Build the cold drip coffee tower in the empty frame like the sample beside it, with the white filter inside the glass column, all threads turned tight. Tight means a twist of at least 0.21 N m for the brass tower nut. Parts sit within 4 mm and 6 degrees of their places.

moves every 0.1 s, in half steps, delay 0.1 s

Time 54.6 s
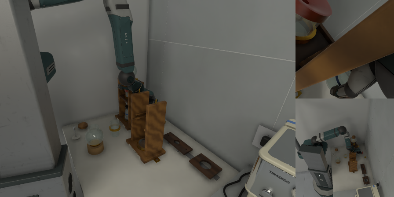C524 R505604446516599496573491568052t515510624i521577625m503577625e464467416

R478492486
R459486473502502501500
R446484463503504499500
R435482454503504499500
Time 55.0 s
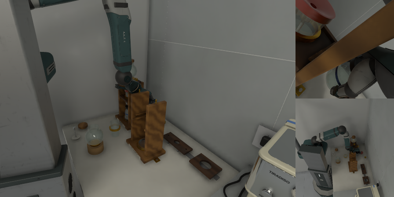C524 R499602443515599497574490567052t515510624i521577625m503577625e463464416

R429482449503504499500
R425484447502504501500
R421492447502502501500
R417502461502498501500
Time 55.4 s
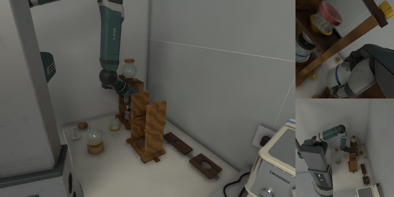C524 R484599432516599499575489565052t515510624i521577625m503577625e462462415

R413512474499494502500
R418518488498490504500
R426518498498488504500
R446516502499488502500
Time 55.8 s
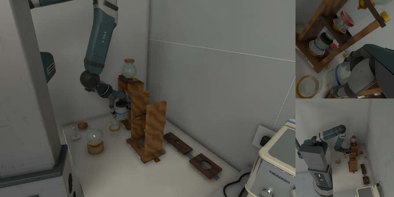C524 R469601427515599500573489568052t515510624i521577625m503577625e461466419

R463512503499490502500
R481506503
hold
hold
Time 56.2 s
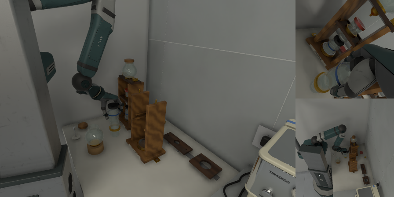C524 R460603428514599500568490572052t515510624i521577625m503577625e460470424

hold
B496500500
B486500500
B471500500
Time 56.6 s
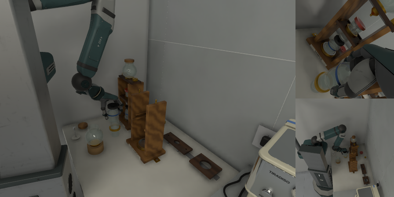C524 R461603426514599500568491572052t515510624i521577625m503577625e460470422

B456500500
B446500500
B440500501
B440500501
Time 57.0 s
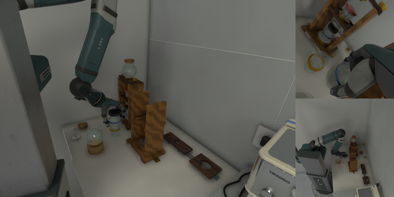C524 R467603406514599500568490572052t515510624i521577625m503577625e466470402

B444500500
B453500500
B465500500
B480500500
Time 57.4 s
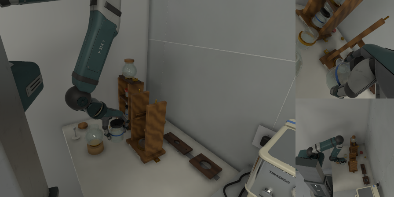C524 R473603386514599500568490572052t515510624i521577625m503577625e472470383

hold
hold
hold
hold
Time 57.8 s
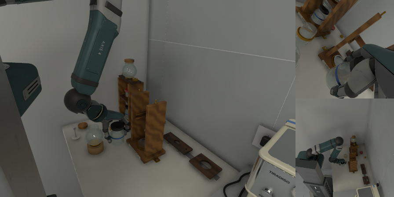C524 R473603385514599500568491572052t515510624i521577625m503577625e472470381

R501498498500500500500
hold
hold
hold
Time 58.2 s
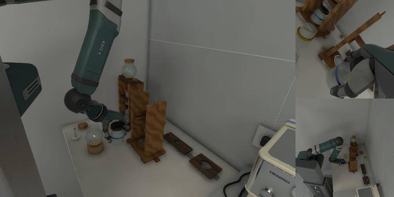C524 R473603385514599500568491572052t515510624i521577625m503577625e472470381

hold
R505508504
R510516511498498499500
R519530517
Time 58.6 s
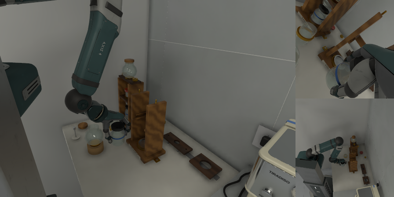C524 R474605386514599500568491573052t515510624i521577625m503577625e472472381

R527538523499496497500
R530544526497496497500
R529544528497496497500
R522534521
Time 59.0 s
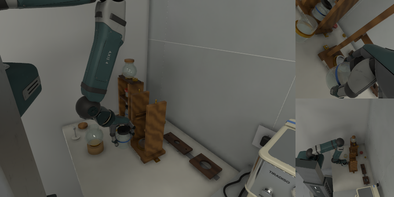C524 R480614391516599499566491575052t515510624i521577625m503577625e474479383

R514522513498498499500
R506510505
R503502503
hold
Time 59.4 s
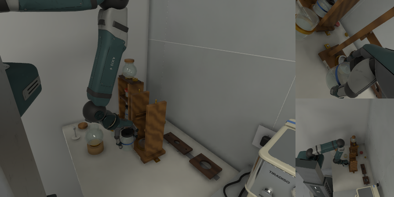C524 R482617393516599498565491576052t515510624i521577625m503577625e474481383

hold
R508502506
R517506512500502500500
R530510520
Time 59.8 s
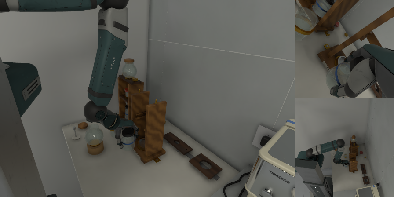C524 R483617394516599498565491576052t515510624i521577625m503577625e474481384

R540512524500502500500
R541510527500502500500
R539506526
R543502530500502500500
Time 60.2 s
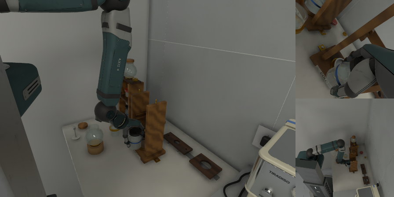C524 R492620400515599498566491575052t515510624i521577625m503577625e475482383

R547500532
R544500528500502500500
R536500523
R522504514
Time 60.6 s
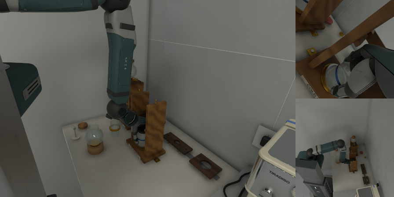C524 R500620405515599498567492574052t515510624i521577625m503577625e475482382

R510510507
R504516502
R500518500
R500512500
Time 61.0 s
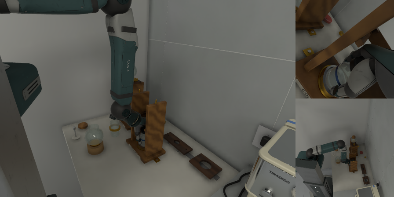C524 R502623406515599498567491574052t515510624i521577625m503577625e476485382

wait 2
Rt500511499i500494499m501496499
Rt500504500i500498500m500499500
Rt500499500i500501500m500501500
Rt500497500i500503500m500503500
Rt500495500i500505500m500505500
Rt500484499i500520499m500519499
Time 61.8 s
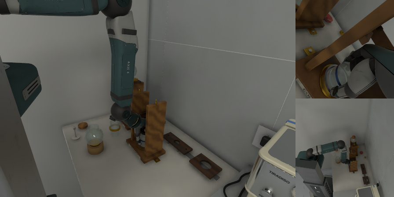C524 R502624406515599498567491574056t515508624i521579625m504579626e476485383

Rt500482499i500523500m500523500
Rt500487500i500517500m500518500
Ri500507500
hold
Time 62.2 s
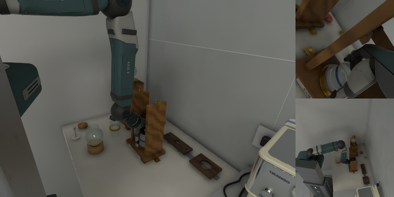C524 R502624406515599498567491574096t515491624i521602625m504602626e476485383

hold
R500496500504502500500
R498494499508504497500
R496492498511506494500
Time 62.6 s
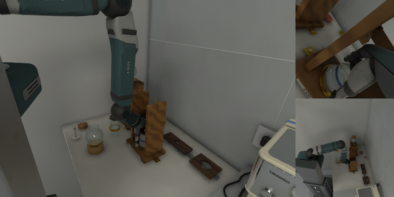C524 R502623406515599498567491573096t515491624i521601626m504602626e476485383

R495490498514506493500
R494490499515506491500
R492490499515504491500
R488490497515504491500
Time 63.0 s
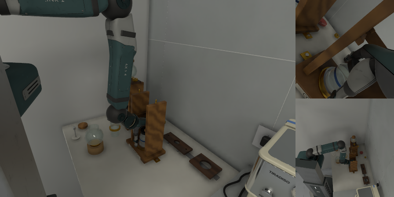C524 R501621406520598507570481569096t515491624i521601626m504602626e476487383

R486488496515504491500
R484488497515502491500
R484484497513502490500
R483476495513500490500
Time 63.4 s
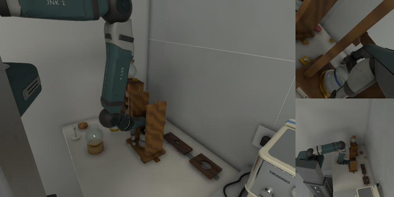C524 R498618406527595517570468564096t515491624i521601626m504602626e476490384

R482468492510500491500
R482466487507500494500
R478468481
R470478474
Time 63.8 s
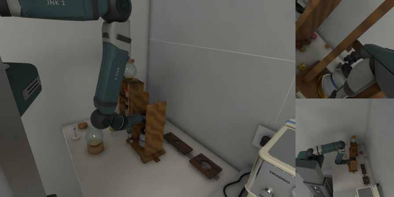C524 R495612404532592523568461562096t515491624i521601626m504602626e475488384

R463488470
R459498469
R461504470
R466506467497500503500
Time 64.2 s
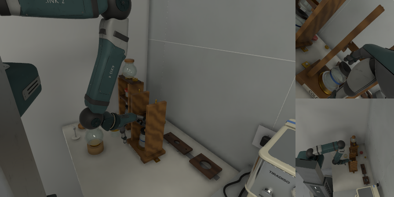C524 R488610399532592523568461562096t515491624i521601626m504602626e475488384

R473506462493502506500
R482506442489508510500
R495508423485514515500
R516506415485520515500
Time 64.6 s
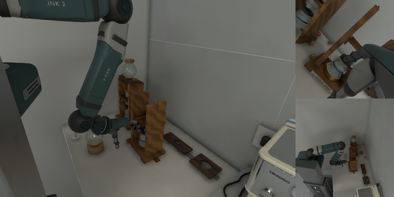C524 R482611388528595516572468561096t515491624i521601626m504602626e479489379

R537506418485524513500
R560506430489524510500
R580506444490522509500
R599506461490518507500
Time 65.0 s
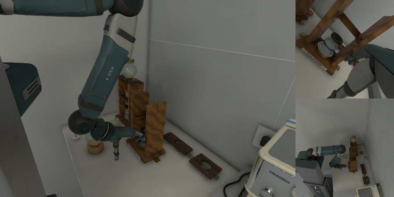C524 R490613372521598504584480551096t515491624i521601626m504602626e486483365

R610506474491514505500
R614508485493510506500
R615508492493508506500
R615508497493504506500
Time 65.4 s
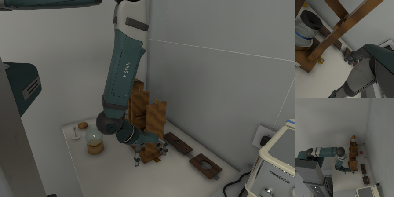C524 R512615367517599496589487543096t515491624i521601626m504602626e489478356

R615510498493504506500
R614512505493502506500
R613512511494500504500
R611512521494498504500
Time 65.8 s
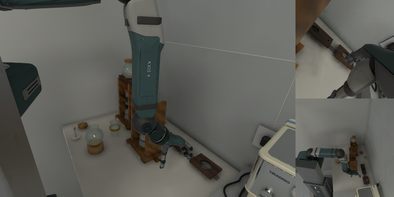C524 R536617368512599491590493542096t515491624i521601626m504602626e491481352

R606514527495496506500
R597512532495494506500
R586510534496494505500
R564508528
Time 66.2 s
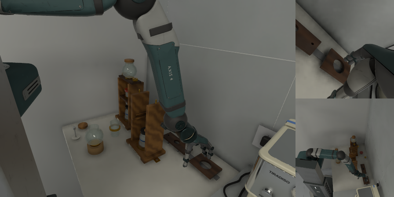C524 R558620374508599487589499545096t515491624i521601626m504602626e492490353

R541506521499498502500
R519502511500498500500
hold
hold
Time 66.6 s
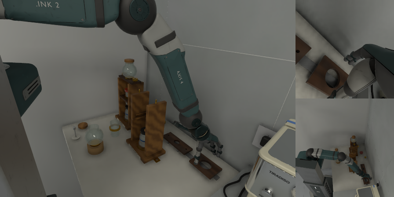C524 R565621377507599487588500547096t515491624i521601626m504602626e492494354

hold
R500510500t500498500i500504499m501503500
R500522500
R500536500
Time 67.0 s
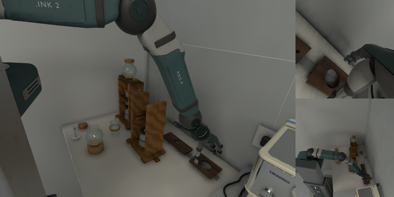C524 R565621377507599487588500547096t515490624i521601626m504603626e492495354

R500540500
R500534500
R500524500
hold
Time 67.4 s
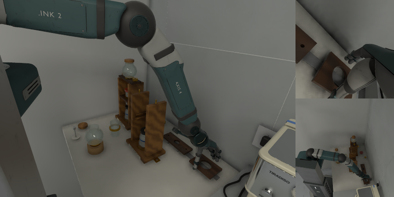C524 R565629377507599487588500547096t515489623i521605625m504605626e492503354

hold
R500500500
hold
Rt500506501i500493501m500496500
hold
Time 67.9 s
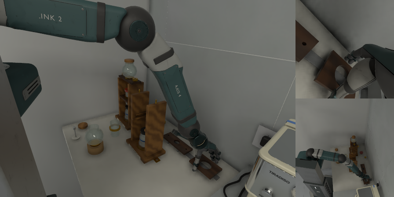C524 R565630377507599487588500547096t515489623i521604625m504605626e492504354

Rt500507501i500494500m500496500
Ri500496500m500496500
Ri500496500m500496500
Ri500495500m500496500
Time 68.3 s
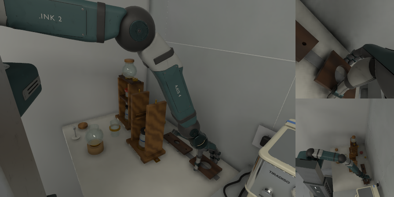C524 R565630377507599487588500547086t515497625i521595626m504599626e492504354

Ri500496500m500496500
Rt500500499i500496500m500496500
Rt500503500i500495500m500496500
Rt500504500m500495500
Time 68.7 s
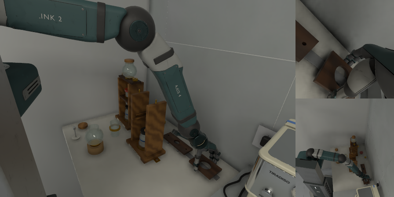C524 R565630377507599487588500547080t515497625i521591625m505594626e492504354

Rt500499500i500501500m500495500
Rm500495500
Rt500504501i500497500m499500500
Rt500512501i500493500m499500500
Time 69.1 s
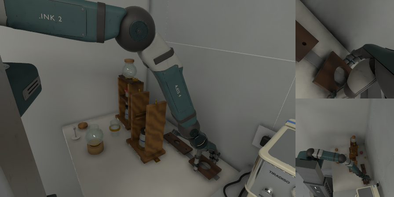C524 R565630377507599487588500547080t515496624i521591625m504591626e492504354

Rt501517501i500490500m500498499
hold
Ri499490500m501495500
Rt500513501m500495500
hold
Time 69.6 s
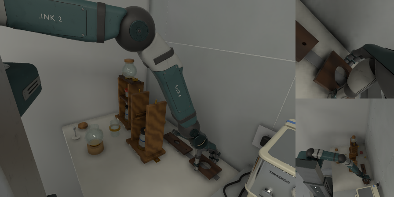C524 R565630377507599487588500547076t515500625i521589625m504592625e492504354

hold
R500484500
R498468499
R493460497500500500500
R484462491
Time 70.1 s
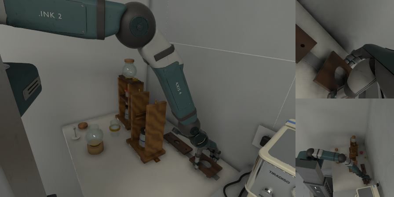C524 R565626377507599487588500547076t515499625i521589625m504592625e492498354

R467466481500502500500
R445472471
R424472460500504500500
R409468453501506503500
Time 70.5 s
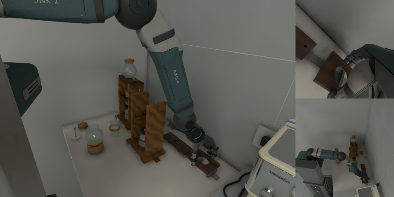C524 R556620373508599487589499546076t515499625i521589625m504592625e492486352

R403466448501506503500
R401466447501506503500
R399466446501508503500
R399466446501508503500
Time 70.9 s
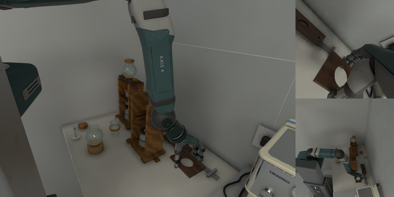C524 R536613362506599487591500542076t515499625i521589625m504592625e489473348

R402466445500508500500
R402466445500508500500t499513501
R401466447501510503500
R403466448501510503500
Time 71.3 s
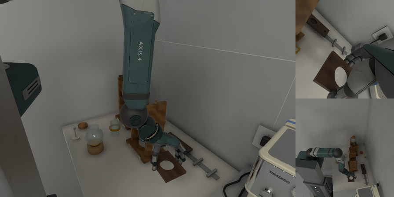C524 R515605351506599487593499536076t515499625i521589625m504592625e487464343

R408468450499510502500
R419472455499510502500
R440480467499508502500
R460488478500506500500
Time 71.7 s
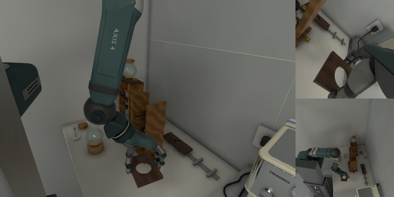C524 R497599342504599488596500529076t514499625i521589625m504592625e486459338

R480494487500504500500
hold
hold
hold
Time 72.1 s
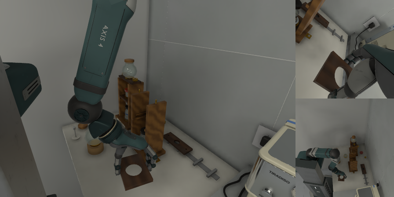C524 R494598340504599488596500527076t514499625i521589625m504592625e486459337

B501500500
B508500500
B522500500
B538500500
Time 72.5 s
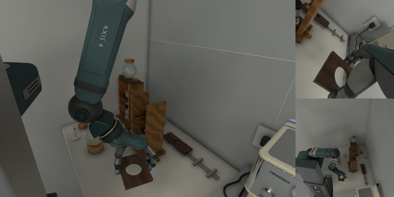C524 R493598343504599488596500527076t514499625i521589625m504592625e485459341

B551500500
B558500500
B560500499
B556500499
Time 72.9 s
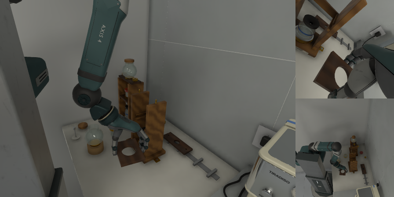C524 R486598365504599487596500527076t514499625i521589625m504592625e478459362

B547500500
B534500500
B519500500
hold
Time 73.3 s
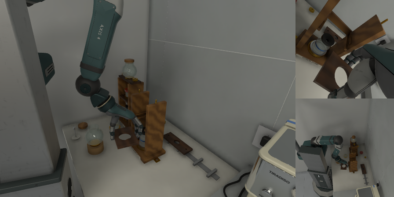C524 R482598380504599487596500527076t514499625i521589625m504592625e474459377

hold
Rt501513501
hold
hold
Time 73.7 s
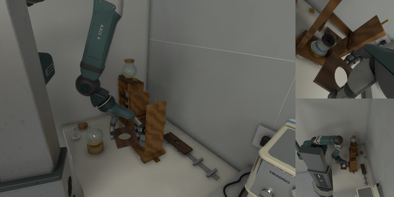C524 R482598379504599487596500527076t514499625i521589625m504592625e474459377

hold
R499500502
R495498515500496500500
R492496532500490500500
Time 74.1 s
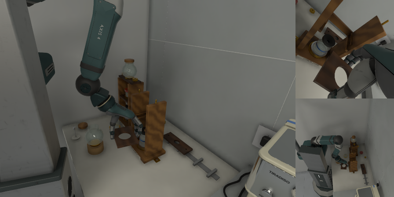C524 R481598381504599488596500528076t514499625i521589625m504592625e474459378

R498490549501486503500
R504486561501484503500
R511484555501486503500
R513486541502490501500
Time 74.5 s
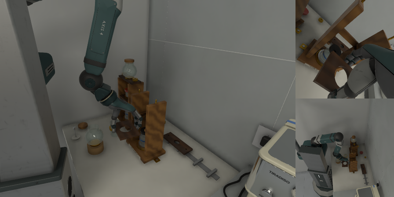C524 R482596390504599489593501537076t514499625i521589625m504592625e471457384

R510490522
hold
hold
R499500502
hold
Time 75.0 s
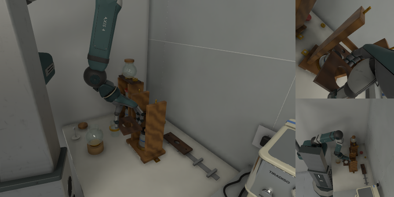C524 R483594394504599489592501540076t514499625i521589625m504592625e469454388

R503500503
R508500506
R510500507
R510500507502500501500
R508500508
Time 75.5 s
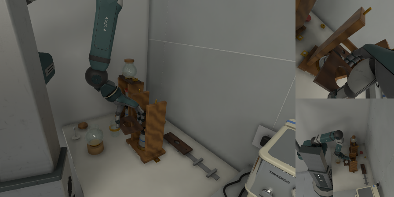C524 R484594395504599490592501540076t514499625i521589625m504592625e469454388

R504500506
R500500504
R503500503500498500500
R505502504498496499500
